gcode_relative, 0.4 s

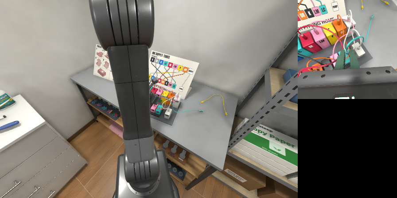R 421 -136 155, 32 -62 -71, -85 -52 7, 11. Base. Head -7 44. Camera -89 -10 672, 71 -9 -70, -12 -99 0

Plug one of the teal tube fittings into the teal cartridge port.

G91 G1 X10.5 Y-1.8 Z-53.3 A4.0 B0.1 C-3.1 S0.0
